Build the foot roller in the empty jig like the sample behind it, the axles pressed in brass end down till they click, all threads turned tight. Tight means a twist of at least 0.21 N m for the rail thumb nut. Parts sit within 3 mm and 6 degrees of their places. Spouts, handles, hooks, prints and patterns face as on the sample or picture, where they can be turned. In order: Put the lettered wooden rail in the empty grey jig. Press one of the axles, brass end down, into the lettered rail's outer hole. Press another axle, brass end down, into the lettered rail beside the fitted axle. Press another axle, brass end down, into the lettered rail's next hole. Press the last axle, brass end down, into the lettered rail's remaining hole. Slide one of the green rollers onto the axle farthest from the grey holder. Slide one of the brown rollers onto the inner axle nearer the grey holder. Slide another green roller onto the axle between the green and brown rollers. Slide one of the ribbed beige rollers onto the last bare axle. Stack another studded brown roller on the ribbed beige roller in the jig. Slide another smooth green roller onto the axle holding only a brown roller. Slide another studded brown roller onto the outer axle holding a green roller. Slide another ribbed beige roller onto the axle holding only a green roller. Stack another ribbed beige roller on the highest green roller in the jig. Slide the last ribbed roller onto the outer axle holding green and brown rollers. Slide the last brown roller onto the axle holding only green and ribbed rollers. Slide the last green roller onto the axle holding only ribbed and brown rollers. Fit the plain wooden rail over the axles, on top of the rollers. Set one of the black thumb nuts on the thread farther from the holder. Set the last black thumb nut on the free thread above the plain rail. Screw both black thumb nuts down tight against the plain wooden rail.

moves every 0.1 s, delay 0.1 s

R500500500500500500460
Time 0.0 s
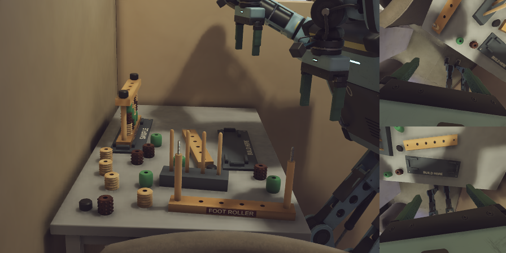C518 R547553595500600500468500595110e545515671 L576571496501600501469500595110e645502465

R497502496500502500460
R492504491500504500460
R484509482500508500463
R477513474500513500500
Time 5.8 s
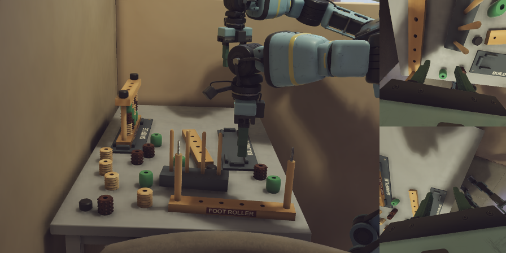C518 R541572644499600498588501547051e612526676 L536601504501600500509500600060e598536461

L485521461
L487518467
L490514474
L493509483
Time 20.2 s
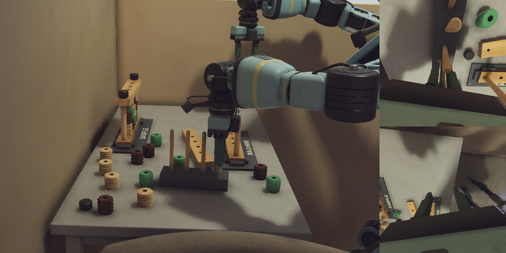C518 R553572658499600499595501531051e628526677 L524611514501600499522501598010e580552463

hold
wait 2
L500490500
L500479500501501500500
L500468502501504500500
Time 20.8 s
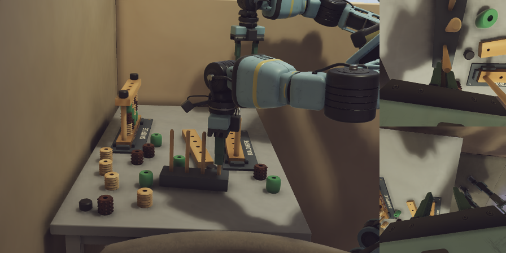C518 R553573658499600499595501531051e628526677 L524610514501600499522501598009e581552463

L501461504500507500500
L502460513499512500500
L504463524500517500500
L505470533500519499500
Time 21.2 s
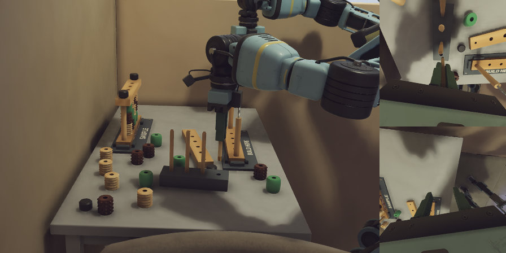C518 R553572657499600499595501531051e628526677 L524594517501600500533500595009e579548465

L506479538500518499500e483477518
L507487542500518500500e483479520
L508494544500519500500e483480522
L508498545501519500500
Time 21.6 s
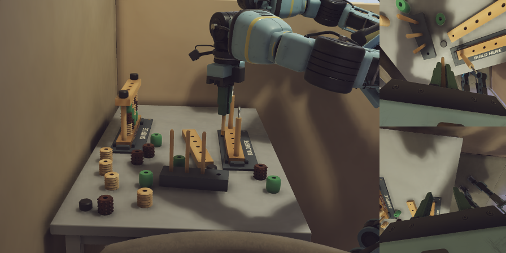C518 R553572658499600499595501531051e628526677 L527584533501600499558500582009e572538472

L508502545501519500500
L508507544500519500500
L508510544500518500500
L508512543501518500500
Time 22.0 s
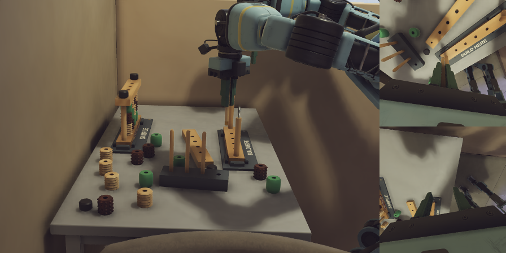C518 R553572658499600499595501531051e628526677 L531584553501600499579500561009e564529485

L507513543501519500500e484495533
L507514542501519500500e484498536
L507515542500519500500e486498536
L508514542500518500500
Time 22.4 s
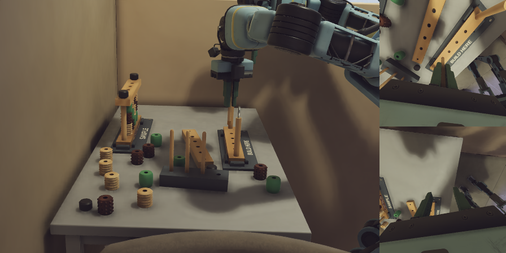C518 R553572657499600499595501531051e628526677 L534590572501600499593500536009e557526500

L508514542501518500500
L507511539501517500500
L505508533500514500500
L504505523500510500500
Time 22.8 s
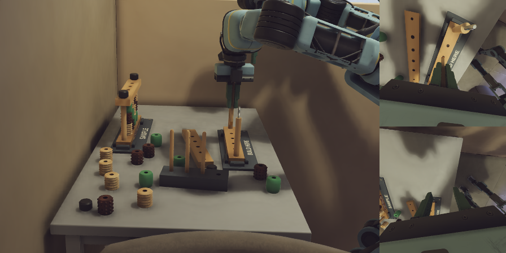C518 R553572658499600499595501531051e628526677 L537596590501600499600499509009e553525517

L503503513501506500500
L501501506
hold
hold
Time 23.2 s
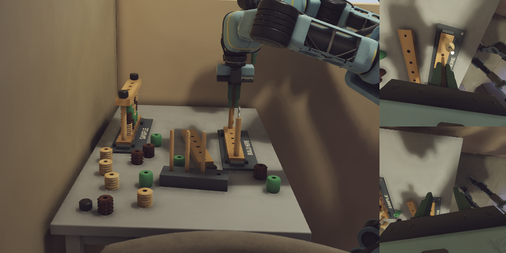C518 R553572657499600499595501531051e628526677 L538598597501600500600499499009e552526524

hold
hold
L500508499
L500515500
L500518500
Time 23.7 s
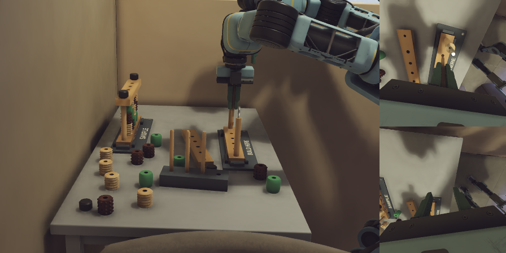C518 R553572658499600499595501531051e628526677 L538600597501600500600499499009e552526524

L500517500
L500514500
L500511500
L500509500e498507501
